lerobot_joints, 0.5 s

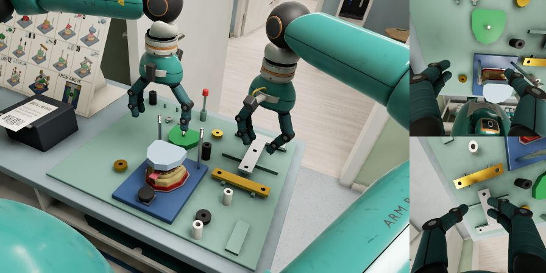R joints 139 66 -91 94 115 -93 -18, 520 -160 109, -1 -1 -100, 27 96 -1, 34, tips 0 -26 145, 12 25 147, -12 25 147. L joints 143 53 -89 95 -62 91 -19, 480 57 118, 0 2 -100, 0 -100 -2, 98, tips 0 58 145, 12 -57 147, -12 -57 147. Torso joints 372. Base. Camera 24 -224 467, 75 29 -60, 41 -91 8
{"right_j1.pos": 139.5, "right_j2.pos": 65.6, "right_j3.pos": -91.2, "right_j4.pos": 93.5, "right_j5.pos": 115.4, "right_j6.pos": -92.7, "right_j7.pos": -18.3, "right_grip.pos": 27, "right_thumb_x.pos": 0.0, "right_thumb_y.pos": -26.1, "right_thumb_z.pos": 145.4, "right_index_x.pos": 11.5, "right_index_y.pos": 24.9, "right_index_z.pos": 146.8, "right_middle_x.pos": -11.5, "right_middle_y.pos": 25.0, "right_middle_z.pos": 146.6, "left_j1.pos": 143.2, "left_j2.pos": 53.2, "left_j3.pos": -88.7, "left_j4.pos": 94.8, "left_j5.pos": -61.8, "left_j6.pos": 91.1, "left_j7.pos": -19.2, "left_grip.pos": 78, "left_thumb_x.pos": 0.0, "left_thumb_y.pos": 58.0, "left_thumb_z.pos": 145.3, "left_index_x.pos": 11.5, "left_index_y.pos": -56.8, "left_index_z.pos": 146.8, "left_middle_x.pos": -11.5, "left_middle_y.pos": -56.9, "left_middle_z.pos": 146.8, "t1.pos": 371.7, "forward.pos": 0.0, "left.pos": 0.0, "turn_left.pos": 0.0}

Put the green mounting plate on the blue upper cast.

{"right_j1.pos": 139.5, "right_j2.pos": 65.6, "right_j3.pos": -91.2, "right_j4.pos": 93.6, "right_j5.pos": 115.4, "right_j6.pos": -92.7, "right_j7.pos": -18.2, "right_grip.pos": 27, "right_thumb_x.pos": 0.0, "right_thumb_y.pos": -26.4, "right_thumb_z.pos": 145.6, "right_index_x.pos": 11.5, "right_index_y.pos": 25.3, "right_index_z.pos": 146.9, "right_middle_x.pos": -11.5, "right_middle_y.pos": 25.3, "right_middle_z.pos": 146.7, "left_j1.pos": 137.2, "left_j2.pos": 42.4, "left_j3.pos": -90.2, "left_j4.pos": 72.8, "left_j5.pos": -67.1, "left_j6.pos": 91.8, "left_j7.pos": -32.2, "left_grip.pos": 78, "left_thumb_x.pos": 0.0, "left_thumb_y.pos": 59.0, "left_thumb_z.pos": 145.2, "left_index_x.pos": 11.5, "left_index_y.pos": -57.2, "left_index_z.pos": 146.7, "left_middle_x.pos": -11.5, "left_middle_y.pos": -57.3, "left_middle_z.pos": 146.8, "t1.pos": 372.0, "forward.pos": -0.2, "left.pos": 0.0, "turn_left.pos": 0.0}
